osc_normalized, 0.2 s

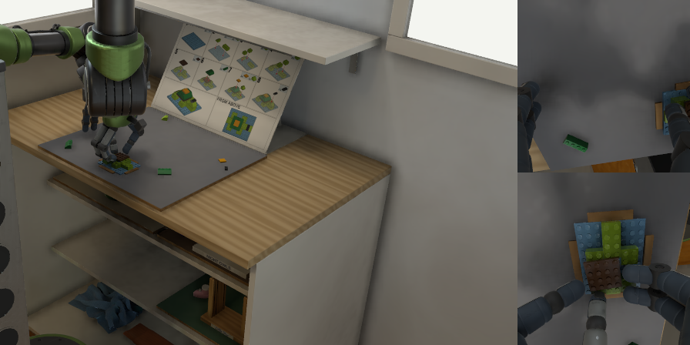R 342 84 23, -4 6 -100, -100 -3 4, 35, tips 0 -26 130, 12 25 131, -12 25 131. L 371 178 35, 0 -1 -100, -28 -96 1, 126, tips 0 75 146, 12 -74 147, -12 -74 147. Base. Camera -642 -1063 779, 71 53 -46, 62 -78 8

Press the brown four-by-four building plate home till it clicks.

[0.000, 0.000, 0.000, 0.000, 0.000, 0.000, 0.58, 0.000, 0.028, 0.000, 0.000, -0.031, 0.001, 0.000, -0.033, -0.001, 0.000, 0.000, 0.000, 0.000, 0.000, 0.000, -1.00, 0.000, 0.000, 0.000, 0.000, 0.000, 0.000, 0.000, 0.000, 0.000, 0.000, 0.000, 0.000]
